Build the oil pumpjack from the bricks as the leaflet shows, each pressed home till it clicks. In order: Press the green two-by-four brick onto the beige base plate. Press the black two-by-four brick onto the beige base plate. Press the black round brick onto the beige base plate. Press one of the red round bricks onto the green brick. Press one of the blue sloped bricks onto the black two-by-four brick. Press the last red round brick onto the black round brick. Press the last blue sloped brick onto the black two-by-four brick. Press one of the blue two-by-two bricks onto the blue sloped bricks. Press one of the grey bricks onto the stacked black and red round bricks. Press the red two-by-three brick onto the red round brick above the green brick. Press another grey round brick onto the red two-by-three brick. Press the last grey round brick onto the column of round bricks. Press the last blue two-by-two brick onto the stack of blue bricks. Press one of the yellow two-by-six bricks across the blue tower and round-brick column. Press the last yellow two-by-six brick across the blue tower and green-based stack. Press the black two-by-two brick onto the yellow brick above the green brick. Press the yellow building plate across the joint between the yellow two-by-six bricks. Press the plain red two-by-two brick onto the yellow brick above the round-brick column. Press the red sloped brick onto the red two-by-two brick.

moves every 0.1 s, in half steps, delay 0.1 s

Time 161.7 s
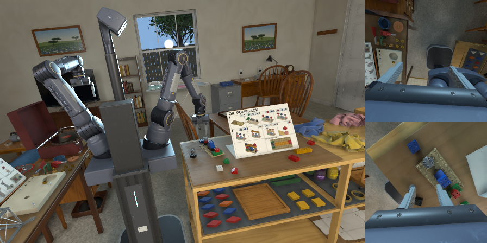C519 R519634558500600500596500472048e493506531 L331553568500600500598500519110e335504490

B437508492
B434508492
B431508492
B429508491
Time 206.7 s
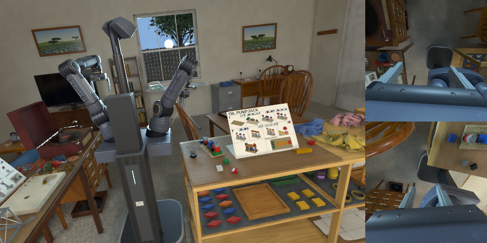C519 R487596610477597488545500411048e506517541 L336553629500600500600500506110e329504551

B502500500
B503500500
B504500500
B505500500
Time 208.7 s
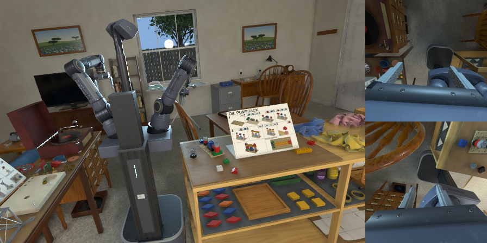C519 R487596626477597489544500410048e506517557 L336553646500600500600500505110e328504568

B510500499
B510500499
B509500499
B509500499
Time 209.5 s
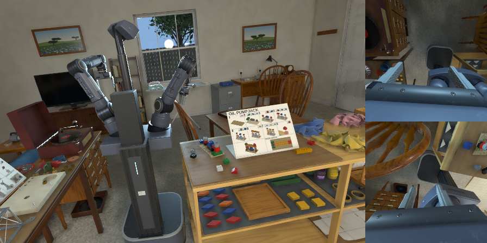C519 R487596633477597489544500410048e505517565 L336553654500600500600500504110e328504576

B505500500
B504500500
B503500500
B502500500
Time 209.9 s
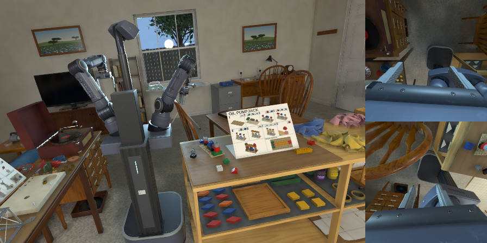C519 R487596635477597489544500410048e505517567 L336553656500600500600500504110e328504579

hold
hold
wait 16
E493499
E471496
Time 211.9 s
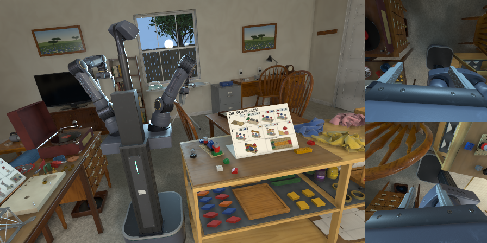C519 R487596635477597489544500410048e505517567 L336553656500600500600500504110e328504579

E439493
E407489
E386486
E382486
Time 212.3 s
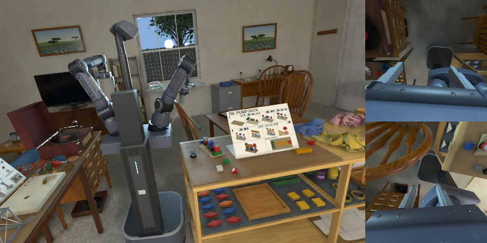C519 R487596635477597489544500410048e505517567 L336553656500600500600500504110e328504579

E396488
E427491
hold
hold
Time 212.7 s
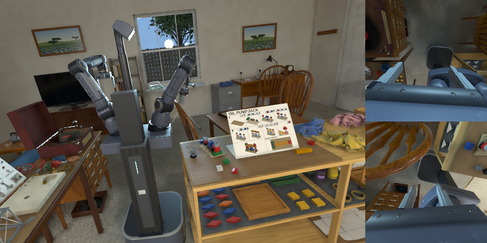C519 R487596635477597489544500410048e505517567 L336553656500600500600500504110e328504579

hold
hold
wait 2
R500498498
R502492488
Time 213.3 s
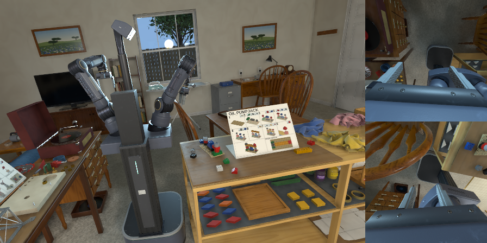C519 R487596635477597489544500410048e505517567 L336553656500600500600500504110e328504579

R505490474
R511500449500502500500
R516514425500504500500e511548419
R518526412500506500500e504558406
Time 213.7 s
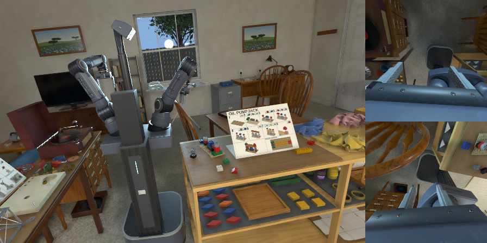C519 R488595630477597489543500410048e506521560 L336553657500600500600500504110e328504579

R520536410500506500500e491560404
R520542410498506500500e476556408
R520546410498508500500e463556410
R520550412500508500500e455556413
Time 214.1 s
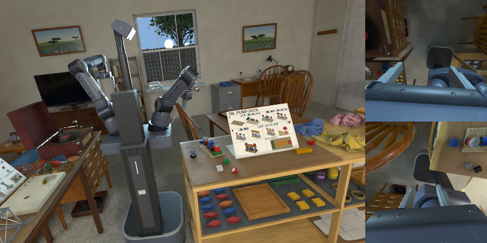C519 R492602611476597490539501408048e505533540 L336553656500600500600500504110e328504579

R518552414500508500500e446556420
R517554416498508498500e441554430
R517556416498508498500e434552437
R517556416498508500500e431550442
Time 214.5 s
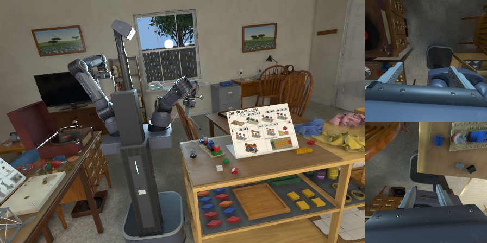C519 R497613593475597492533501406048e494546522 L336553656500600500600500504110e328504579

R517558418498508500500e429544454
R517562420498508500500e427514470
R517564420498508500500e429486485
R514564423498508500500e446480495
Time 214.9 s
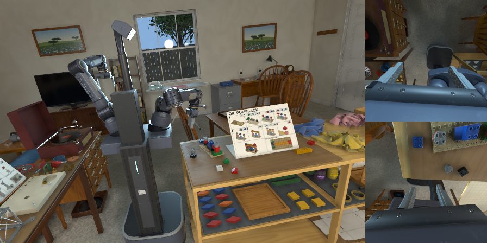C519 R500626575474596494527501404048e478554512 L336553656500600500600500504110e328504579

R514566425498506498500e460480501
R509568433498504498500e474490499
R506568440498504498500e490492503
R502560458e502498500
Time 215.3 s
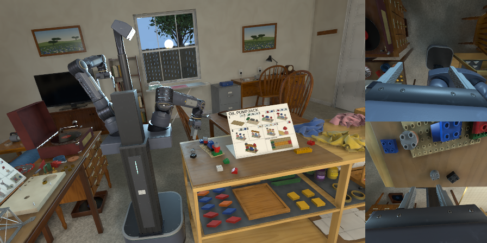C519 R503641560474596495522501403048e469551511 L336552656500600500600500504110e328504579

R498550471e510498501
R496534487e514496504
R497520494e513492508
R498508498e507494505
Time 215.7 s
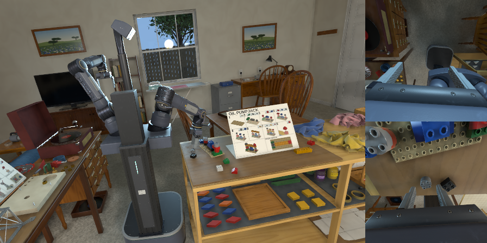C519 R502652553475597495521500402048e470551511 L336552656500600500600500504110e328504579

R500502500
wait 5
R500500502
hold
hold
